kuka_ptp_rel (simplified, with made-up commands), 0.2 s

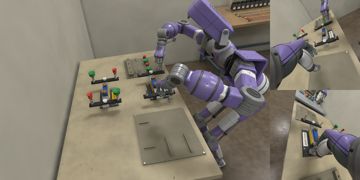R joints 130 79 -86 127 106 -59 -13, 423 -193 125, 3 5 -100, 51 86 6, 0, tips 15 37 125, 16 56 126, 7 45 64, -10 42 58. L joints 134 65 -81 94 118 -79 -35, 506 247 196, 0 0 -100, -38 93 0, 42, tips 15 -18 124, 24 -75 126, 6 -75 125, -10 -40 66. Torso joints 347. Base. Camera 706 982 825, -5 -80 -60, -99 13 -9

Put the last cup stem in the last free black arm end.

R: PTP_REL {A1 0.00, A2 -0.49, A3 0.03, A4 0.05, A5 -0.19, A6 -0.36, A7 0.29}
R: SET_thumb({thumb_x -0.4, thumb_y -1.9, thumb_z 0.8})
R: SET_index({index_x -0.1, index_y 1.9, index_z 1.0})
R: SET_middle({middle_x 0.0, middle_y -0.9, middle_z 1.2})
L: PTP_REL {A1 -0.02, A2 0.03, A3 0.00, A4 -0.03, A5 0.02, A6 -0.01, A7 -0.06}
L: GRIP(41.6)
